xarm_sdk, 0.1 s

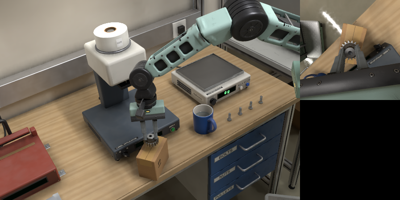R 784 153 156, -4 17 -98, 97 26 0, 25. Camera 526 963 950, 23 -76 -60, -97 -21 -10
arm.set_servo_cartesian([783.9, 153.4, 156.0, 179.9, -10.0, 105.0])
arm.set_gripper_position(189)

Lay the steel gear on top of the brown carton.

arm.set_servo_cartesian([784.3, 152.5, 147.7, 179.9, -10.0, 105.0])
arm.set_gripper_position(0)
